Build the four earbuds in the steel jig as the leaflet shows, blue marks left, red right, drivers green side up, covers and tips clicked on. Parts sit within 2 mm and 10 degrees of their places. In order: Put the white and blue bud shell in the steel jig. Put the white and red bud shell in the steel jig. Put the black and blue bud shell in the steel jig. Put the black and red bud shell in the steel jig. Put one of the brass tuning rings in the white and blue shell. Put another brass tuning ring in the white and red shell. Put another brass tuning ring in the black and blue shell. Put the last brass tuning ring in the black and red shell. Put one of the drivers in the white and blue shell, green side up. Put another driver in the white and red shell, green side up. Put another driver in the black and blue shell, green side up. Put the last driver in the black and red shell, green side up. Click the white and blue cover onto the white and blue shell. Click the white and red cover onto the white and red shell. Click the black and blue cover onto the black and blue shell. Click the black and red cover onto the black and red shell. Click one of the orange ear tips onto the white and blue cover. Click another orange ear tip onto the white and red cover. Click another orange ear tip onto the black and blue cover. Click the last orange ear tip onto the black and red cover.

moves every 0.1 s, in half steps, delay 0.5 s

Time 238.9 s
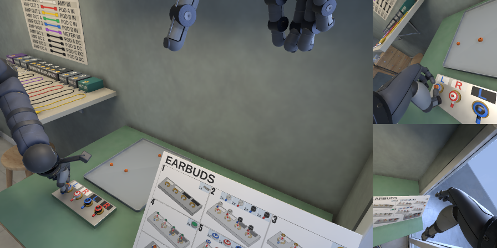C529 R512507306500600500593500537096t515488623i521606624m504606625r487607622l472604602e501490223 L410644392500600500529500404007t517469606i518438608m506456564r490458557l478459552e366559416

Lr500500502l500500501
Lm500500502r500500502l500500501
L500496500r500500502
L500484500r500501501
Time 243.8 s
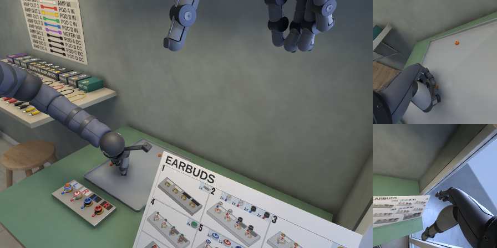C529 R512507306500600500593500537096t515488623i521606624m504606625r487607622l472604602e501490223 L451651422500600500512500401000t517465606i519443608m507456570r490460563l479461557e384567415

L498470496
L490454487
L477450473
L458458451e474472511
L443470431
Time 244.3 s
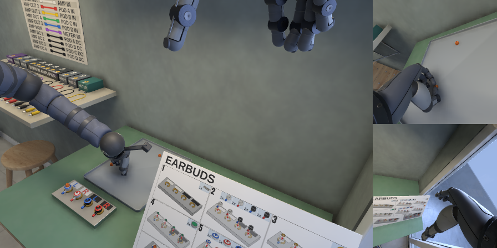C529 R512507306500600500593500537096t515488623i521606624m504606625r487607622l472604602e501490223 L451651422500600500512500401000t517465606i519444608m507456569r490459562l478460556e383567415

L434480422
L433488418500500500500
L433490418
L436490421
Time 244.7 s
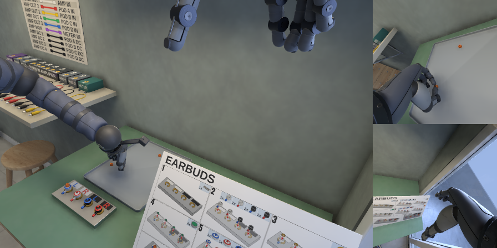C529 R512507306500600500593500537096t515488623i521606624m504606625r487607622l472604602e501490223 L447641418500600500512500401000t517465606i519444608m507456569r490459562l478460556e379562417

L443494431
L453500444
L470510463e499514494
L485516481
